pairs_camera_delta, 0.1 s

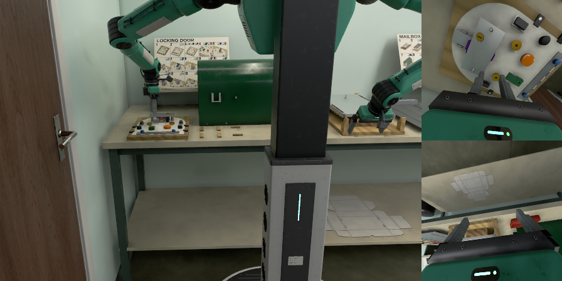R 595 -41 1452, 0 58 82, -100 2 -1, 110. L -274 -145 1814, 1 95 32, 33 30 -90, 35. Base. Camera 532, -1 -95 -32

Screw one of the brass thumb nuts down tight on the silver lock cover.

R: position x=+0 y=+0 z=+1 | L: position x=-13 y=+24 z=-12 rotation rx=+0.0 ry=-8.0 rz=-3.0 | base forward=+0 left=+0 turn_left=+0.0
